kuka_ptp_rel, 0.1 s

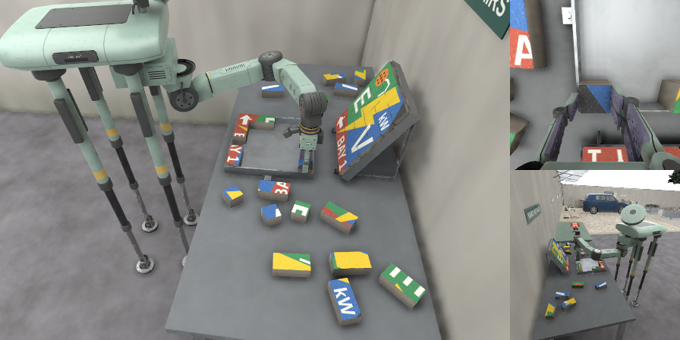R joints -13 99 81 96 81 98 110, 646 -309 56, 0 0 -100, 26 97 0, 51. Torso joints 571. Base. Camera 373 -1123 858, 8 70 -71, 99 -13 -2

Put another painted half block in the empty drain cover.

PTP_REL {A1 0.08, A2 -0.02, A3 0.04, A4 -0.11, A5 0.03, A6 -0.01, A7 0.04}
GRIP(40.8)
